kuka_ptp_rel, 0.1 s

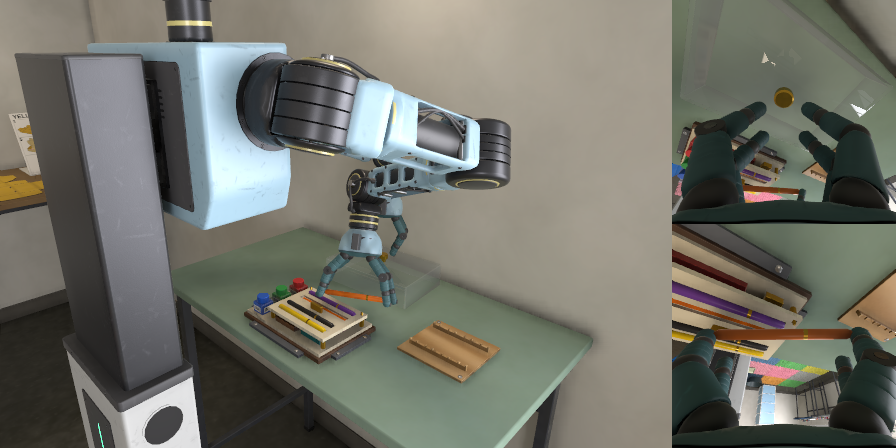R joints 74 22 -108 97 -90 84 -40, 316 -81 86, -36 -19 -91, 45 -89 1, 112, tips 19 -76 125, 19 74 126, -19 68 129, -19 -69 129. L joints 74 7 -97 57 -93 74 -5, 517 12 102, -8 -5 -100, 55 -83 0, 36, tips 19 26 131, 19 -26 131, -19 -25 131, -19 25 131. Torso joints 780. Base. Camera -318 -652 557, 67 66 -35, 70 -71 0

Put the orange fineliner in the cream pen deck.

R: PTP_REL {A1 -0.69, A2 -0.23, A3 0.48, A4 0.72, A5 -0.20, A6 -1.55, A7 4.54}
R: SET_thumb({thumb_x 0.0, thumb_y 0.8, thumb_z 0.9})
R: SET_index({index_x 0.0, index_y -2.0, index_z 0.7})
R: SET_middle({middle_x 0.0, middle_y -0.7, middle_z 1.1})
R: SET_ring({ring_x 0.0, ring_y 2.1, ring_z 1.0})
L: GRIP(35.6)
